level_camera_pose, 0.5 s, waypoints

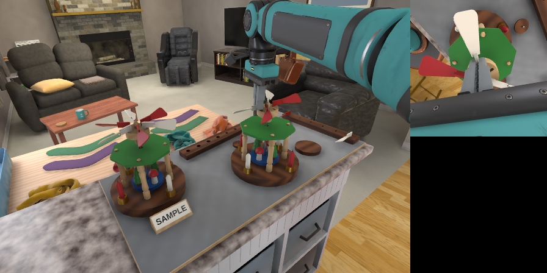R 143 251 638, 0 100 1, -25 -1 97, 3. Camera 1350, -3 48 88, 100 5 0
R536563409500600501475499597003

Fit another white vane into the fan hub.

R536566410501600500476500597000
